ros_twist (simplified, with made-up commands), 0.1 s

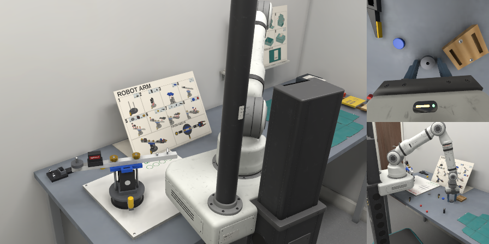R 406 -304 14, 0 0 -100, 91 -41 0, 48. Base. Camera -669 625 827, 77 -45 -45, -49 -87 2

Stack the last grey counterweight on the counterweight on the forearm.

twist: {linear: {x: 0.000, y: 0.000, z: 0.000}, angular: {x: 0.00, y: 0.00, z: 0.00}}
gripper: {position: 0.008}
cmd_vel: {linear: {x: 0.000, y: 0.000}, angular: {z: 0.00}}
